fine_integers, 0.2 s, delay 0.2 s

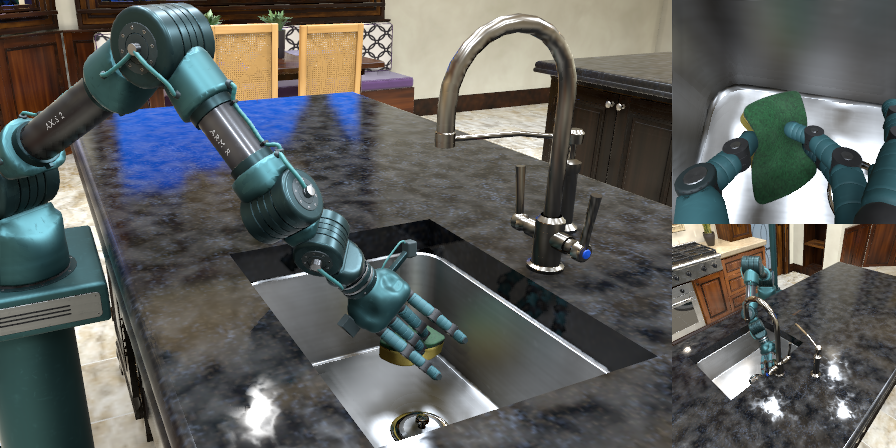R 583 -457 771, 63 -2 -78, 12 -98 13, 30, tips 0 -33 145, 35 89 139, 12 8 146, -12 22 149, -35 93 137. Camera 88 -1238 1328, 39 85 -37, 91 -42 0
58316,-45742,77149,28782,2435,10172,2959,0,-3274,14472,3455,8929,13909,1152,795,14572,-1151,2214,14852,-3454,9265,13676

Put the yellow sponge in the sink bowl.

58898,-45874,71954,28767,2309,10158,1563,0,-2767,14369,3455,9558,13495,1151,995,14572,-1151,1415,14647,-3455,9605,13449
